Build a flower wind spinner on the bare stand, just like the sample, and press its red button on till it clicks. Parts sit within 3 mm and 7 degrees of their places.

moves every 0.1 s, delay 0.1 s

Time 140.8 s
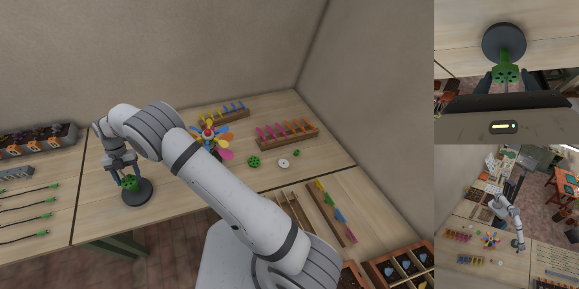C552 R414675331513590458596499529065e470575310 E511553

R500481500500499500461
R501469500
R502459501
R507449503
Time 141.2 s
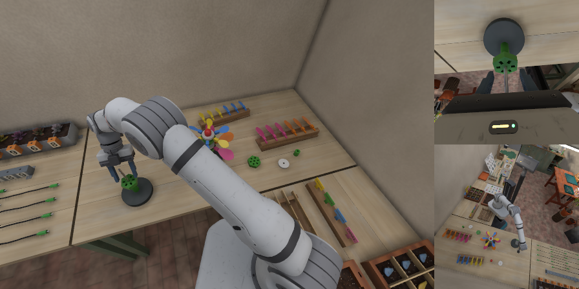C552 R414666331514590458596499530052e472570309 E511553

R514444506
R525445511501500501500
R535452516
R545463521501500500500
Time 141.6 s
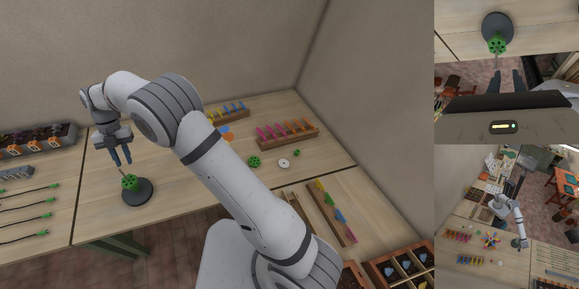C552 R422643335513590459596500529026e480557306 E511553

R551476523501500500500
R555488524501499500500
R557496525502499500500
R557501526
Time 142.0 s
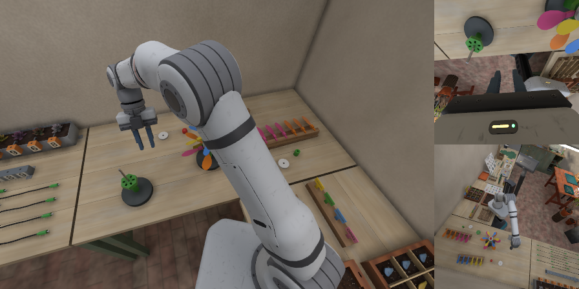C552 R444634345512591460595500530026e494545307 E511553

R557503526502500500500
R558504526502499500500
R558504525502499500500
R557505526502499500500
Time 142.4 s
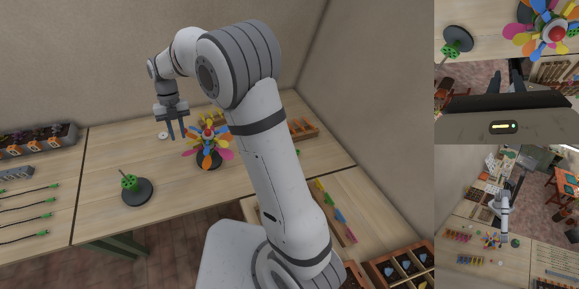C552 R469635357512592463595500530026e507539310 E511553

R557504526502499500500
R557504526502500500500
R557504526502500500500
R557504526502499500500
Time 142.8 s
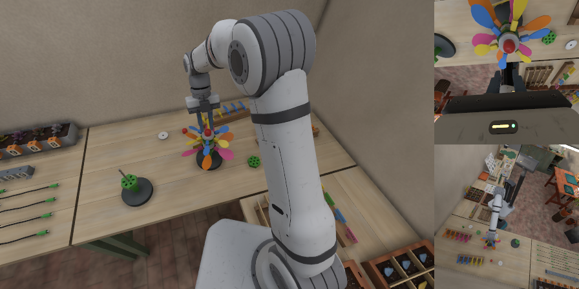C552 R494637368511593465595500530026e518537314 E511553

R557504525502499500500
R557505525502500500500
R557505526502500500500
R557506526502499500500
